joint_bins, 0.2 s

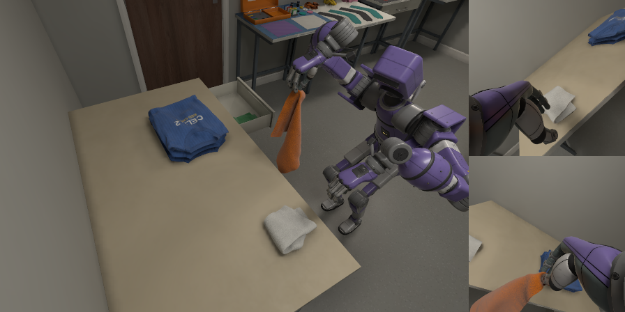R joints 166 24 -77 75 75 -106 56, 587 -112 1162, 12 -6 -99, 97 -21 13, 1, tips 14 41 123, 21 55 125, 3 58 125, -12 51 122. L joints 131 56 -67 104 70 -78 37, 618 216 947, 14 -2 -99, -98 17 -14, 43, tips 15 -18 124, 21 -76 126, 4 -76 126, -13 -76 122. Torso joints 219. Base. Camera 1202 511 1697, -34 -59 -73, -88 48 2

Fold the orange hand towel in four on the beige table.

132 118 122 122 117 125 139 0 128 128 128 128 128 128 128 128 128 128 128 128 128 128 128 128 128 128 128 114 128 128 128 128 128 128 128 128 128 128 128 128 128 128 128 128
